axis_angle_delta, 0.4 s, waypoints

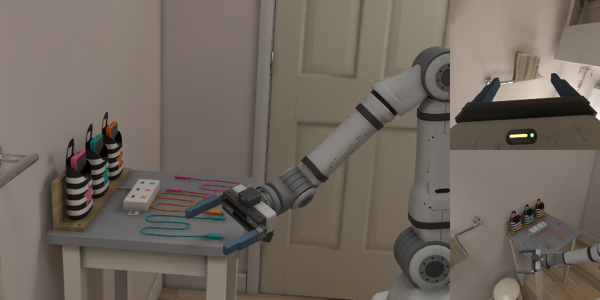R 447 299 934, 51 84 -18, -85 46 -26, 110. Base. Camera 48 1290 1409, 34 -90 -28, -93 -36 3

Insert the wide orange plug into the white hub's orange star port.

position: 2.2 -5.5 -0.2; rotation: -0.41 -0.15 0.90 27.5
base: 0.0 0.0 0.0
